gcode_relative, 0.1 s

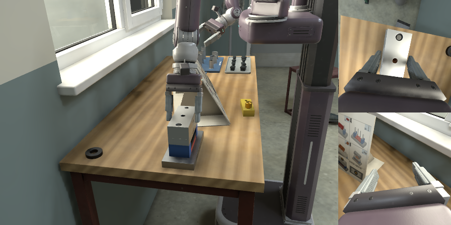R 349 -223 201, 68 59 -44, 73 -62 30, 94. L 278 493 113, -1 34 -94, 100 2 0, 72. Base. Camera 104 1225 471, 26 -87 -41, -96 -26 -6

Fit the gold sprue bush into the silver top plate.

T2 G91 G1 X-0.9 Y0.5 Z11.3 A0.0 B0.1 C-0.5 S71.9
